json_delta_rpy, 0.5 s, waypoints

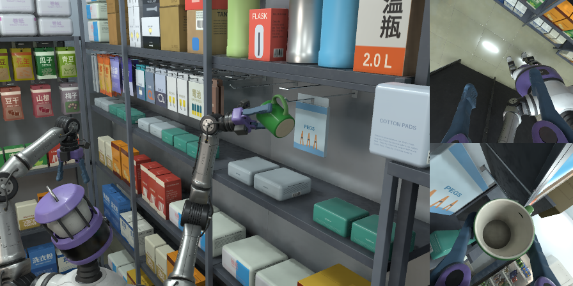R 314 -504 1807, -23 -95 21, -69 31 65, 85. L 410 260 1508, 0 0 -100, 0 -100 0, 100. Camera -915 -602 2073, 94 21 -27, 22 -98 0

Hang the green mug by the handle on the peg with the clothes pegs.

{"right": {"position": {"x": 1.2, "y": -0.8, "z": 3.8}, "rotation": {"roll": -0.5, "pitch": 0.2, "yaw": 0.2}, "grip": 0.75}, "left": {"position": {"x": -0.3, "y": 0.2, "z": 0.1}}}
